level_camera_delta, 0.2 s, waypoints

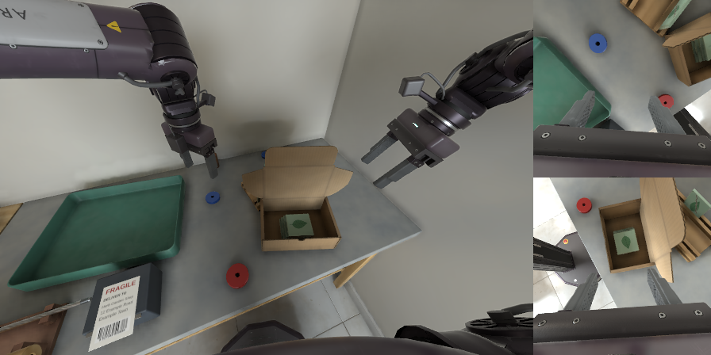R 235 262 287, -46 89 1, 7 2 100, 70. L -172 308 346, 0 100 0, 88 0 -48, 76. Base. Camera 554, 0 71 71, 100 0 0

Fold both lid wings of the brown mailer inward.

R482476543501494504466 L501502500500543499460 B500500500
